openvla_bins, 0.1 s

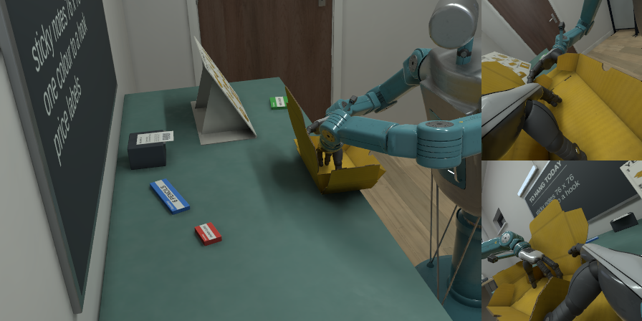R 279 -55 1632, 21 64 -74, -95 -4 -31, 96, tips 14 -36 107, 21 129 108, 7 131 108. L 262 31 1539, 15 85 50, 23 46 -86, 96, tips 15 12 123, 21 -104 125, 4 -106 125. Base. Camera 1582, -6 -89 -46

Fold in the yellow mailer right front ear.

128 128 128 128 128 128 255 128 134 131 128 119 133 128 120 133 128 128 128 128 128 128 255 128 128 128 128 128 128 128 128 128 128 128 128
